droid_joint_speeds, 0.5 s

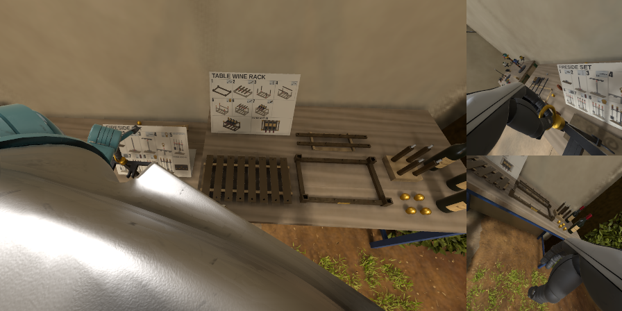R joints -63 37 8 104 18 -7 20, 100 -419 931, -1 0 -100, 100 -1 -1, 50, tips 15 14 125, 21 80 125, 4 79 125. L joints -26 13 41 107 -7 -78 66, 144 598 1007, -1 0 -100, 11 -99 0, 0, tips 17 -43 121, 21 -55 123, 4 -58 123. Torso joints 578. Base. Head 33 59. Camera 71 37 1620, 44 28 -85, 54 -84 0

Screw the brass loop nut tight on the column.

[0.00, 0.00, 0.00, 0.00, 0.00, 0.00, 0.00, 0.48, 0.000, 0.000, 0.000, 0.000, 0.000, 0.000, 0.000, 0.000, 0.000, -0.49, 0.21, -0.01, 0.00, 0.69, 0.75, -0.72, 0.94, -0.003, 0.015, 0.005, 0.000, -0.010, 0.003, 0.000, -0.002, 0.003, -0.001, 0.000, 0.000, 0.000, 0.00, 0.00]
